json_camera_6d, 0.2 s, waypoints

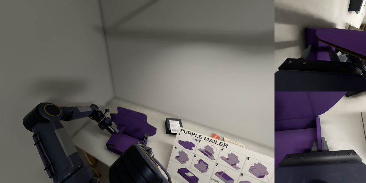R 49 393 720, 20 39 90, 93 21 -30, 9. L -166 296 756, 64 74 20, 68 -41 -61, 57. Base. Camera 761, 0 -82 -57
{"right": {"position": [0.049, 0.393, 0.720], "rotation": [0.306, -0.897, 0.318, 0.931, 0.211, -0.299], "gripper": 0.009}, "left": {"position": [-0.166, 0.296, 0.756], "rotation": [0.371, -0.525, 0.766, 0.675, -0.413, -0.611], "gripper": 0.057}, "base": [0.000, 0.000, 0.000]}

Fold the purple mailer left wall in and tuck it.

{"right": {"position": [0.049, 0.397, 0.724], "rotation": [0.297, -0.905, 0.303, 0.933, 0.207, -0.294], "gripper": 0.006}, "left": {"position": [-0.167, 0.297, 0.757], "rotation": [0.367, -0.526, 0.767, 0.684, -0.407, -0.606], "gripper": 0.057}, "base": [0.000, 0.000, 0.000]}
